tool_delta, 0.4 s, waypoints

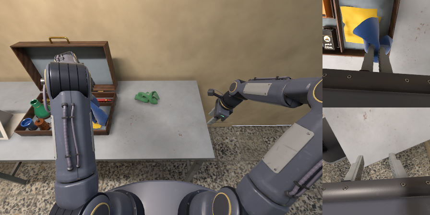R 252 616 416, -27 96 6, 33 4 94, 50. L -387 581 526, 2 100 0, 100 -2 1, 9. Base. Head 0 52. Camera 800, 0 79 62, 100 0 0

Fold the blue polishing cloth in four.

R524497509501510495500 L490554485502500500496 B500500500
